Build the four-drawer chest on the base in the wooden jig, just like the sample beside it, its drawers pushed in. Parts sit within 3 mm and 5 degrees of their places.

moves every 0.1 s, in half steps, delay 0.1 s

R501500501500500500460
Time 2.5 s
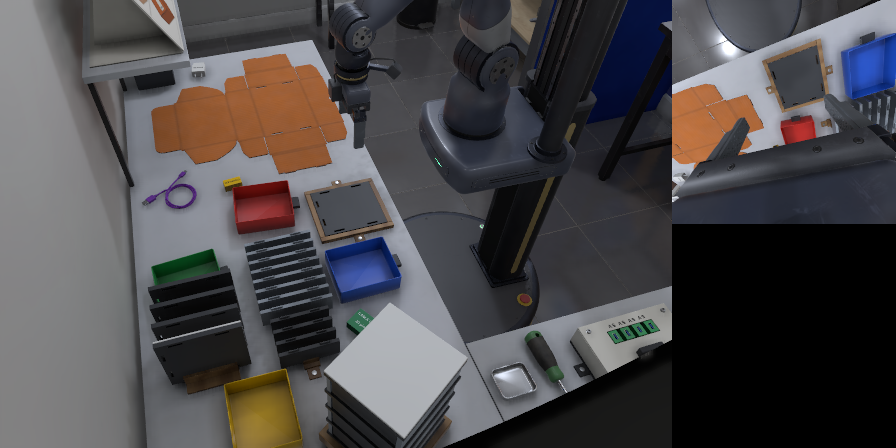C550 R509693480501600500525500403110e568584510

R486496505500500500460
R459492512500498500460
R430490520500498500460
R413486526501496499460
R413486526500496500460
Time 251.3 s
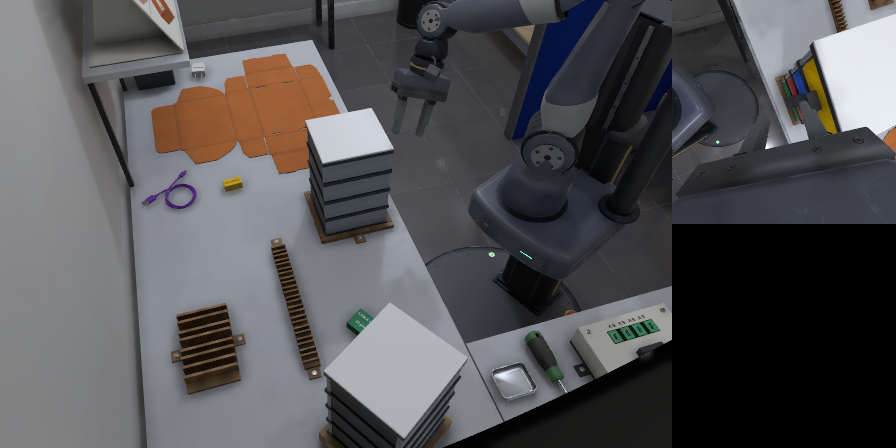C550 R539693477479590462406471481050e619602467

R518422505
R513442504
R508464503
R504478501
R501484501
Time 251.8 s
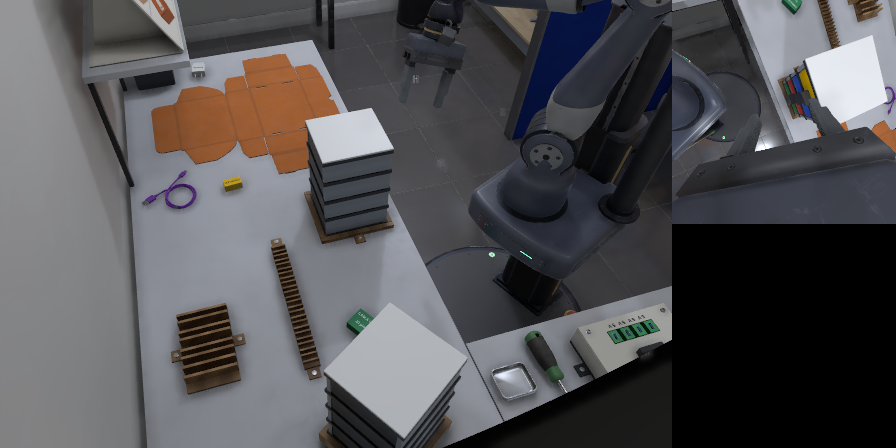C550 R543676478479590463406471481070e628604462

R500490500
hold
hold
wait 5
R499502501
hold
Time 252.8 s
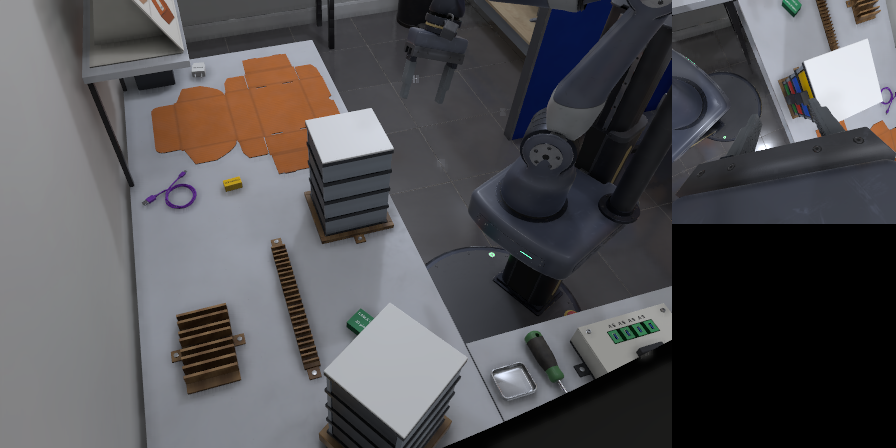C550 R544674478480590462406471481070e629604462

hold
hold
hold
hold
hold
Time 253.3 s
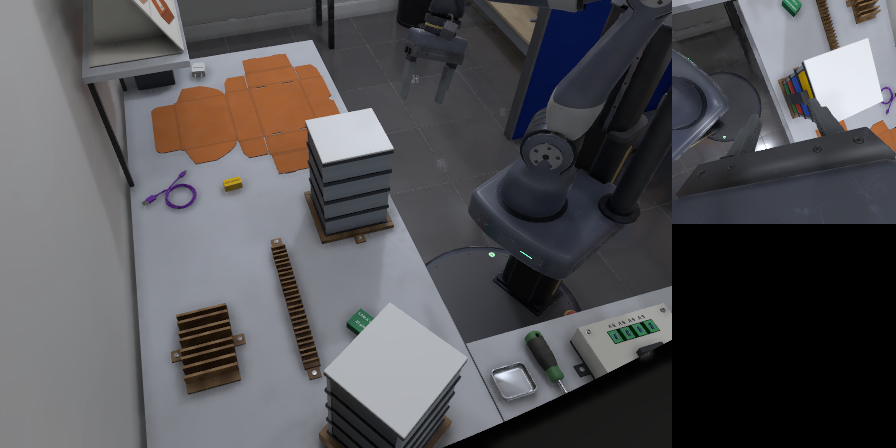C550 R544674478480590462406471481070e628604462

hold
hold
hold
hold
hold
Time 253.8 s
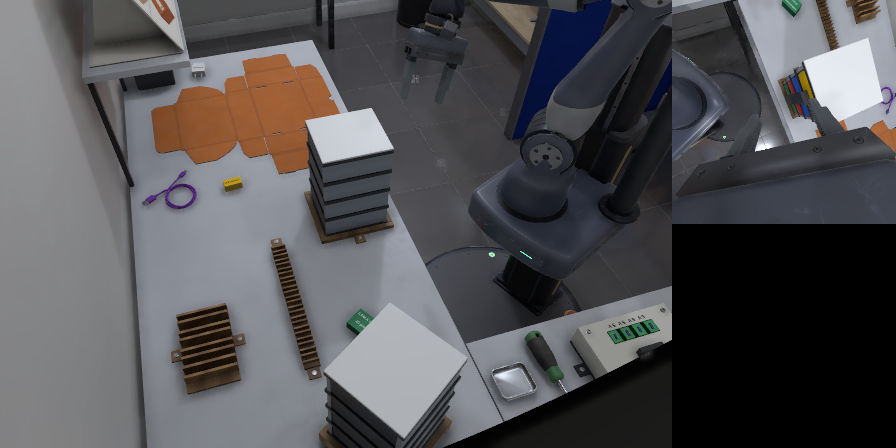C550 R544674478480590462406471481070e628604462

done
